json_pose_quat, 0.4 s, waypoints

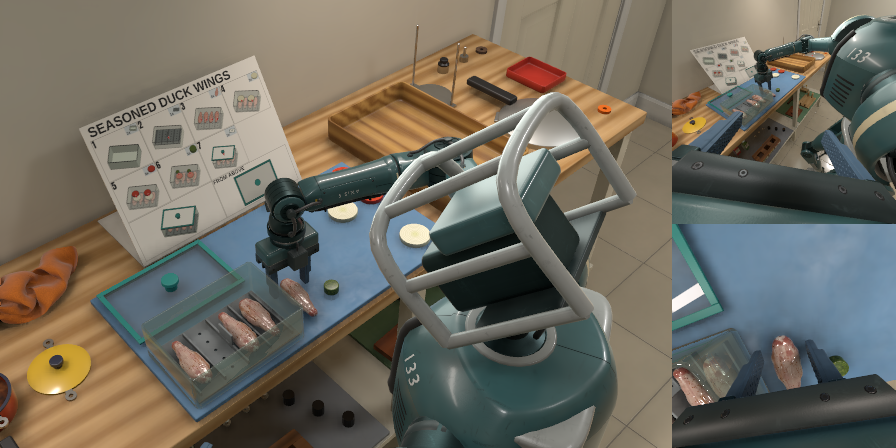R 469 -284 896, 0 0 -100, -50 -86 -1, 59. L 236 238 1191, 19 -90 -39, -97 -10 -24, 110. Base. Camera -9 576 1921, 30 -68 -66, -91 -41 0
{"right": {"position": [0.469, -0.284, 0.896], "rotation": [0.003, -0.965, 0.261, -0.001], "gripper": 0.059}, "left": {"position": [0.236, 0.238, 1.191], "rotation": [0.291, 0.571, -0.606, 0.471], "gripper": 0.110}, "base": [0.000, 0.000, 0.000]}

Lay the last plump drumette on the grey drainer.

{"right": {"position": [0.469, -0.284, 0.895], "rotation": [0.003, -0.965, 0.261, -0.002], "gripper": 0.033}}
